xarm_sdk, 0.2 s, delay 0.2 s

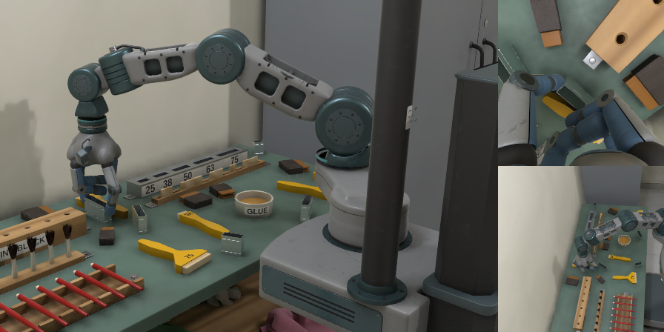R 639 150 39, 0 0 -100, 100 -8 0, 73, tips 0 -46 158, -15 0 128, 0 46 158, 23 0 97. Base. Camera -534 1012 615, 62 -72 -33, -75 -66 2
arm.set_servo_cartesian([639.1, 150.0, 39.3, -179.7, 0.3, 85.4])
arm.set_gripper_position(389)
arm.move_thumb(0.0, -45.9, 158.1)
arm.move_index(-14.9, 0.0, 128.4)
arm.move_middle(0.0, 46.4, 158.4)
arm.move_ring(22.9, 0.0, 96.8)
base.move(0.0, 0.0, 0.0)

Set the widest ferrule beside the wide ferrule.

arm.set_servo_cartesian([626.9, 135.6, 83.6, -179.7, 0.3, 79.5])
arm.set_gripper_position(311)
arm.move_thumb(0.0, -32.2, 155.1)
arm.move_index(-18.4, 0.0, 125.0)
arm.move_middle(0.0, 28.3, 154.2)
arm.move_ring(23.6, 0.0, 98.5)
